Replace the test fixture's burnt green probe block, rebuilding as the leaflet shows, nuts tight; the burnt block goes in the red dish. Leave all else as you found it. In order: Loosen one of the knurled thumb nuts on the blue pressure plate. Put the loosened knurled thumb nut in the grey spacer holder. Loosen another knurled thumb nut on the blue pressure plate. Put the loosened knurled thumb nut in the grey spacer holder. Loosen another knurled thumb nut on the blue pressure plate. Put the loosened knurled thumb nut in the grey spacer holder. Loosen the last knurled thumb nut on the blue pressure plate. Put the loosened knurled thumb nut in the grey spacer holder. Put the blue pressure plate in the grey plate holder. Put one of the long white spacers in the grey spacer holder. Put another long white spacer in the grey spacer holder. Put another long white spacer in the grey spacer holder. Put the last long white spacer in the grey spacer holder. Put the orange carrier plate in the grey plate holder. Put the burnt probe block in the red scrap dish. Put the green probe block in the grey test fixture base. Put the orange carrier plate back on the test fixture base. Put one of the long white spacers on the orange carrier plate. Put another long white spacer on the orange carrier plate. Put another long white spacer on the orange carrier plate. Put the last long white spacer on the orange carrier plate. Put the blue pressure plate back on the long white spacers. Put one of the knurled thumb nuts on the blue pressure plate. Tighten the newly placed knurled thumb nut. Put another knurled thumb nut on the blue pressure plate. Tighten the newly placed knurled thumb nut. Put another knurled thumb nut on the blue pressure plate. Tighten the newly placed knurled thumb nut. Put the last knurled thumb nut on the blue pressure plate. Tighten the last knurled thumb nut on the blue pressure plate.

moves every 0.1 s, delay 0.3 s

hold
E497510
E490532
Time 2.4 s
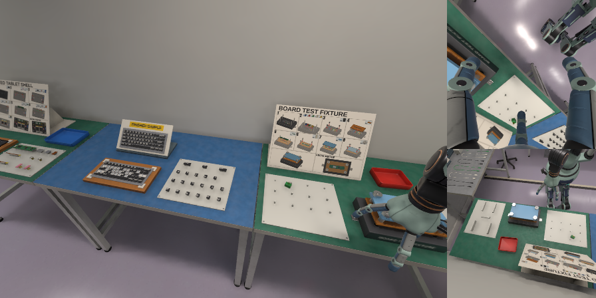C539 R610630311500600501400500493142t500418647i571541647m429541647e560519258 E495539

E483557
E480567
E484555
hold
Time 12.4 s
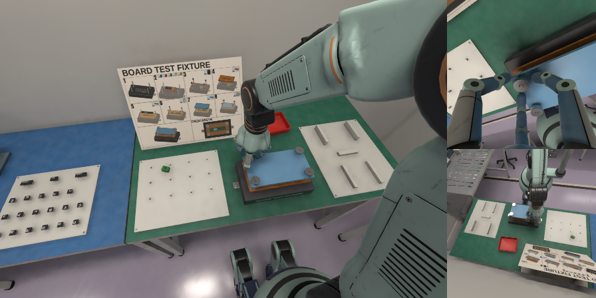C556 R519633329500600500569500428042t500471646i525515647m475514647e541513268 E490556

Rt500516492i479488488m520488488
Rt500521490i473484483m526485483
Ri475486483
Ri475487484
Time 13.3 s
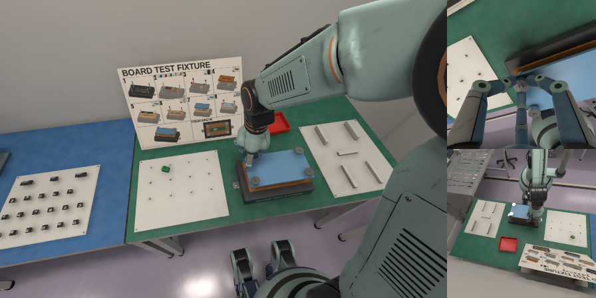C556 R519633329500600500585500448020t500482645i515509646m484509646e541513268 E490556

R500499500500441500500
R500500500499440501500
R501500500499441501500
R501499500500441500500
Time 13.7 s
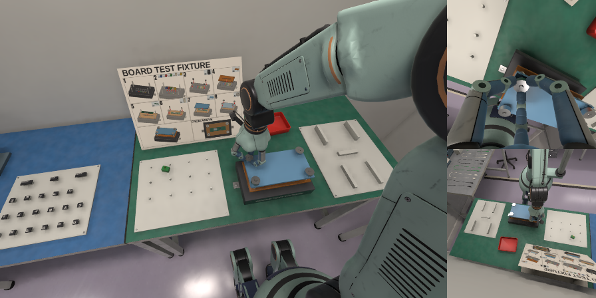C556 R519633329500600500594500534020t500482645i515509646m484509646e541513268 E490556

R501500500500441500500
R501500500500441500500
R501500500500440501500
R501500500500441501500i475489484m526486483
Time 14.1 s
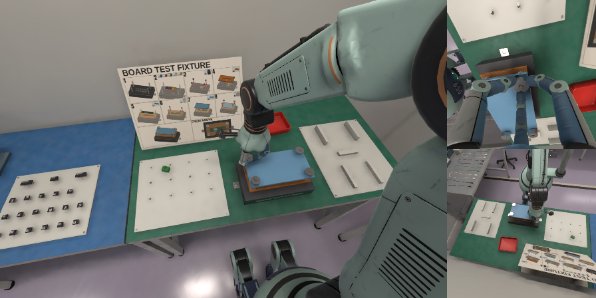C556 R519633329500600500533500594020t500482646i515508645m484509646e541513268 E490556

R501500501500441500500
R501500501500441500500
R501500501500440500500
R501500501500440500500
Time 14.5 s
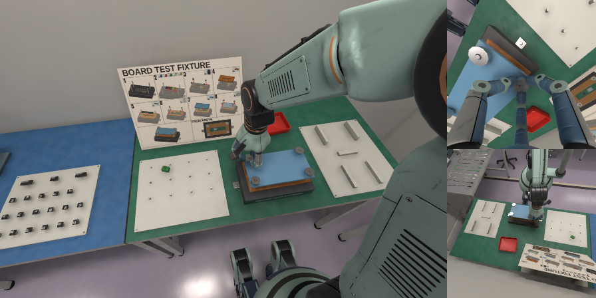C556 R519633329500600500456500590020t500482646i515508646m484509646e541513268 E490556

R501500501500441500500
R501500502500441500500
R500500502500441500500
R500500502500441501500
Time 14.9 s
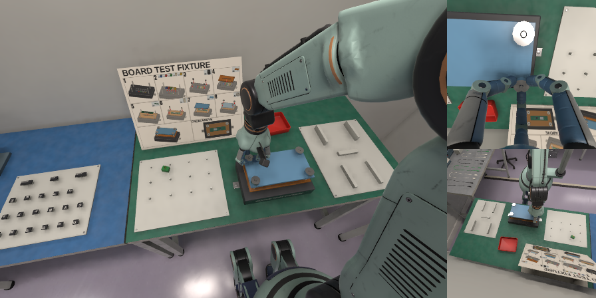C556 R519633329500600500402500521020t500482645i515509646m484509646e541513268 E490556

R500500501500441501500
R500500501500441500500
R500500501500440500500
R500500501500454500500
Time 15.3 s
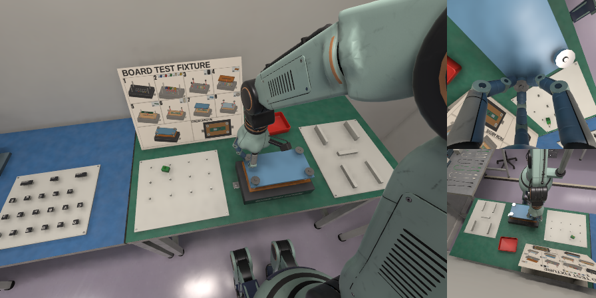C556 R519633329500600500422500437020t500482645i515509646m484510646e541513268 E490556

R499500501500478500500
hold
hold
R500500500500502500500t500514493i480491489m520489489
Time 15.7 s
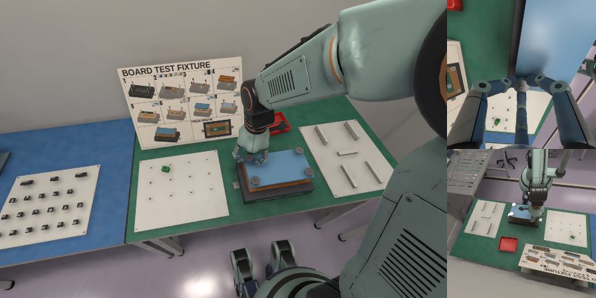C556 R519633329500600500486500401020t500482645i515509646m484509646e541513268 E490556

R500500500500504500500t500505498i493497497m507496497
R499500501500512500500t500499500i501501500m499500500
R499500501500523500500t500497500i502502500m498501500
R500500500500538500500t500495500i503502500m496501500
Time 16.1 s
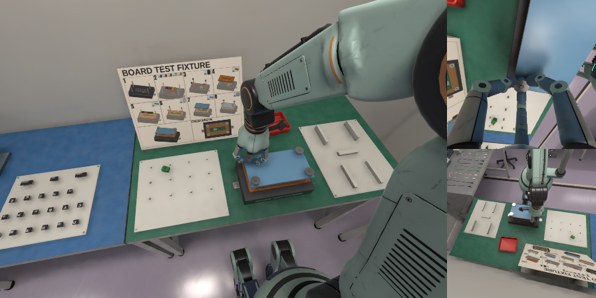C556 R519633329500600500485500401021t500482645i516509646m484510646e541513268 E490556

R500500500500551500500
R500500500500556499500t500498500
R500500500500557499500t500498500i502501500m498501500
R500500500500557500500t500498501i502501500
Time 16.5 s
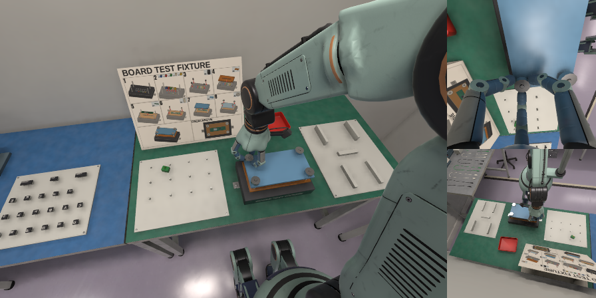C556 R519633329500600500436500423029t500477646i519511646m480512646e541513268 E490556

R500500500500556500500t500498501i502501500
R500500500500557499500m499501500
R500500500500556499500t500499500
R500500500500557500500i501500500
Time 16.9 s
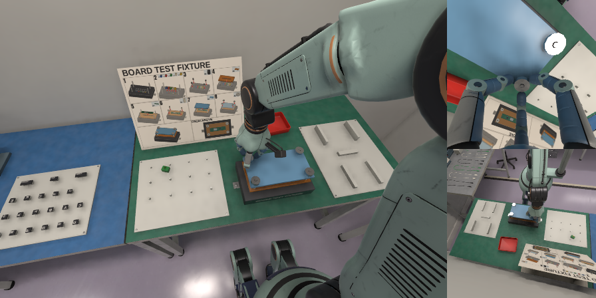C556 R519633329500600500400500499033t500475646i521513646m479512646e541513268 E490556

R500500500500557500500
R500500500500556500500
R500500500500557499500
R500500500500558499500
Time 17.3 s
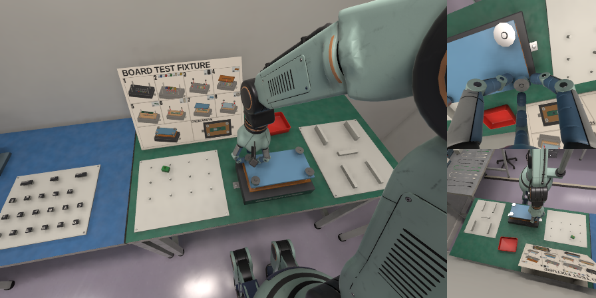C556 R519633329500600500434500575035t500474646i522513646m478513646e541513268 E490556

R500500500501557500500
R500500500501557500500
R500500500500558500500
R500500500500557500500
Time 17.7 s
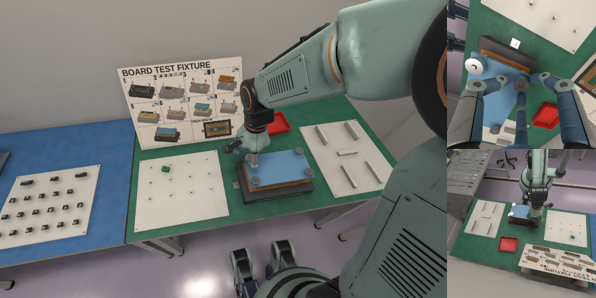C556 R519633329500600500503500600035t500474646i523513646m478513646e541513268 E490556

R500500500500556499500
R500500500500556499500
R500500500500556500500
R500500500500557500500
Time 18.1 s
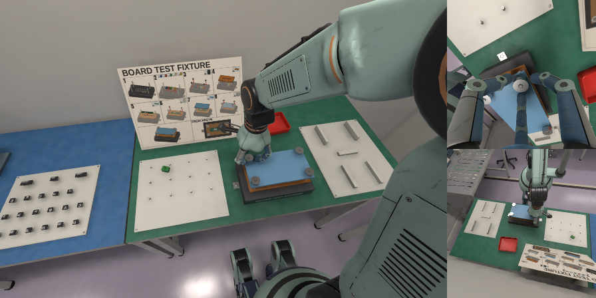C556 R519633329500600500585500553035t500474646i523513646m478513646e541513268 E490556

R500500500500558499500
R500500500501556499500
R500500499501553499500
R500500499500532500500
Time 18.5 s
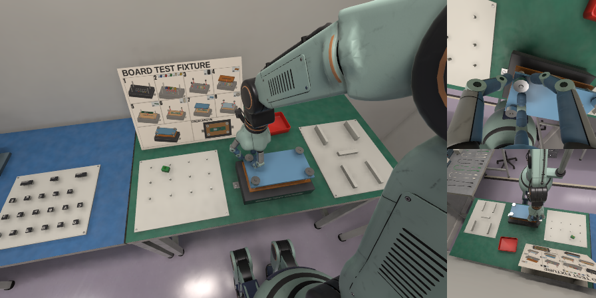C556 R519633329500600499596500471035t500474646i523513646m478513646e541513268 E490556

R500500500500512500500
R500500501500502500500
hold
hold
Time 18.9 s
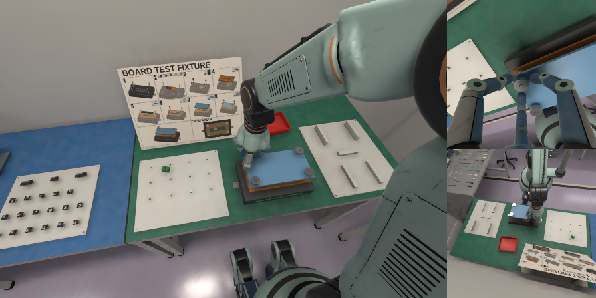C556 R519633329500600500570500428035t500474646i523513646m478513646e541513268 E490556

Rt500505500i496498500m504498500
hold
Ri496498500m504498500
Rt500505500i496498500m504497500
Ri496498500m504497500
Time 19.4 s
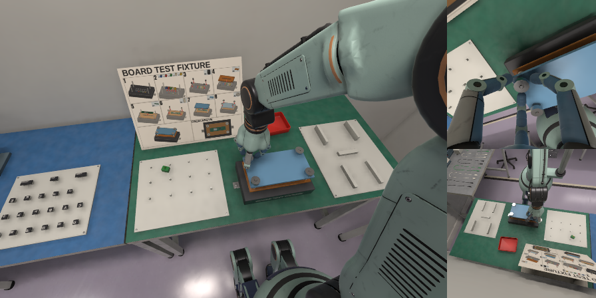C556 R519633329500600500569500428032t500477646i521512646m479512646e541513268 E490556

Rt500502499i497498499m504498499
Rt500507496i491495495m510494494
Rt500512493i485492491m516490490
R500500500500496500500t500514493i483491490m518489489
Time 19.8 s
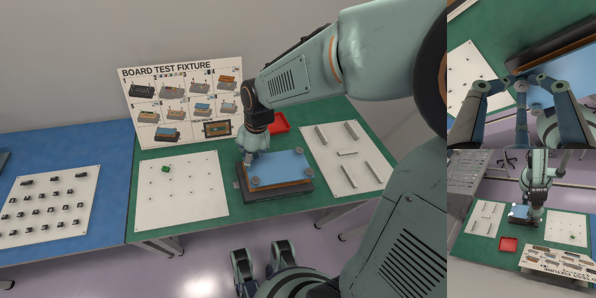C556 R519633329500600500569500428024t500480647i517510647m482511647e541513268 E490556

R500500500500475500500i484491491
R500499500500453500500m518491490
R501499500500443501500t500514493i484490490m519491489
R501499500500442501500t500516492i481488488m522489487
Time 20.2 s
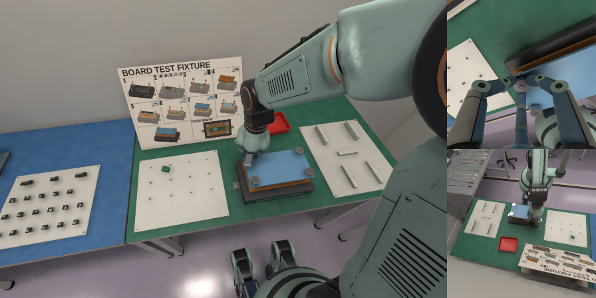C556 R519633329500600500574500433021t500481645i515509645m483509646e541513268 E490556

R501499500500441500500t500518491i479487487m524488485
R501499500500440500500t500519490i478487486m525487484
R501499500500441500500
R501499501500441501500i478488486m524488485
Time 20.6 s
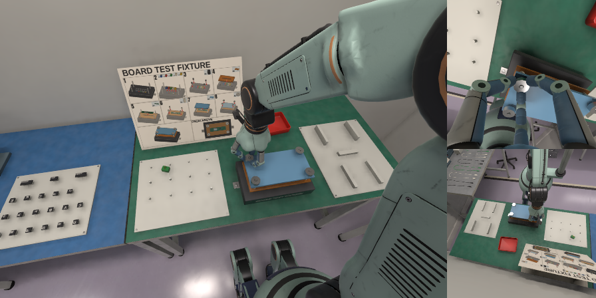C556 R519633329500600500597500523021t500481646i515508645m483509646e541513268 E490556

R501499501499441501500
R501499501500440500500
R500499501500440500500
R500499501500440500500
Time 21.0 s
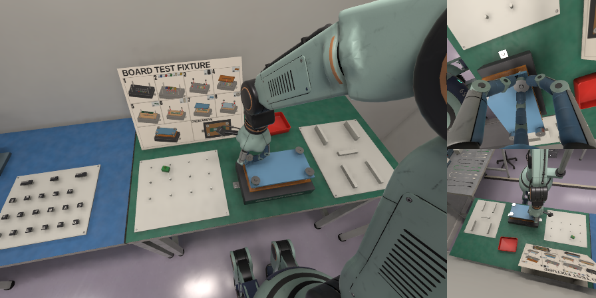C556 R519633329500600500543500590020t500481646i516508645m484508645e541513268 E490556

R500499501500440501500
R500499501500440501500
R501499501500441500500
R500499501500441500500
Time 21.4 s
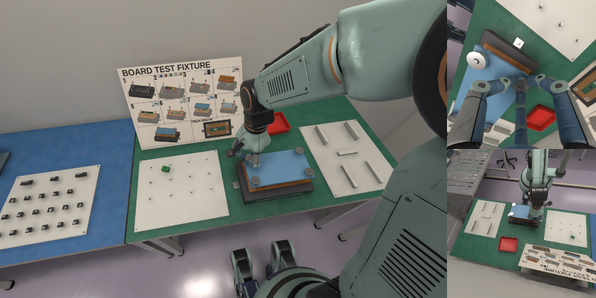C556 R519633329500600500456500590020t500481646i515509645m484508645e541513268 E490556

R500499501500440500500i478486485m524490485
R500499501500441500500
R500499501500441501500
R500499500500441501500
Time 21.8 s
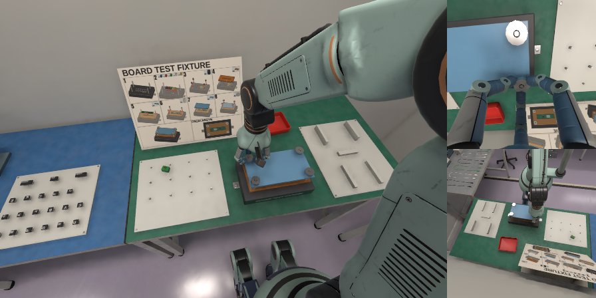C556 R519633329500600500402500522020t500482645i516509645m484508645e541513268 E490556

R500499500500441500500
R500499500500441500500
R500499500500441500500
R500499500500445500500
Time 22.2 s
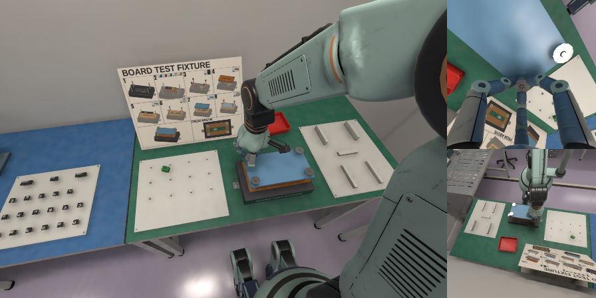C556 R519633329500600500416500446020t500482645i516508645m485509645e541513268 E490556

R500499500500466500500
R501499500500488500500
Rt500516492i480488488m521490488
Rt500514493i483490490m518491490
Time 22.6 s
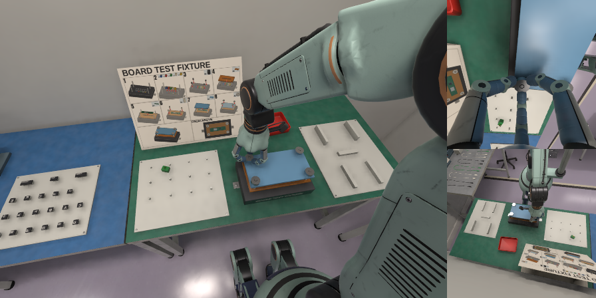C556 R519633329500600500485500401020t500482645i516508645m485510645e541513268 E490556

Rt500511495i486492493m515492493
R500499500500501500500t500504499i495497498m505497498
R500499500500504500500t500499500i501500500m499500500
R500500500500512500500t500497500i502501500m498501500
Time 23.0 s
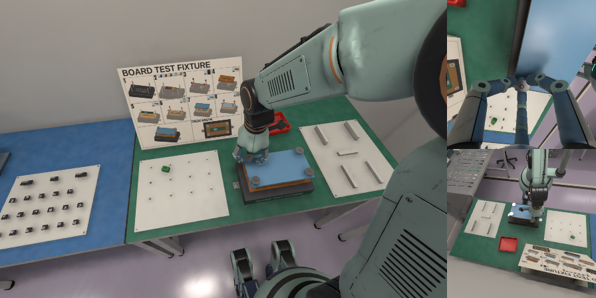C556 R519633329500600500487500401021t500482645i516508645m484510646e541513268 E490556

R500500500500523500500t500496499i503502499m497501499
R500500500500538500500m498501499
R500500500500550500500t500499500
R500500500500555500500
